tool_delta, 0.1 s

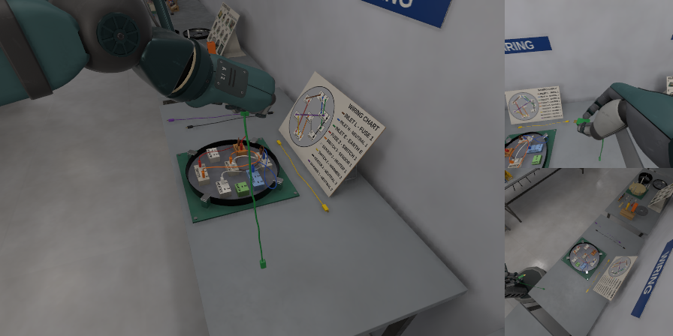R -10 223 406, -1 74 68, 99 10 -9, 2, tips 14 34 125, 16 58 125, 6 45 64. Base. Camera 766, 0 65 76, 100 0 0

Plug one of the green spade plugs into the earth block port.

R501500501500500500498t501507498i501494498m500500500 B489500498
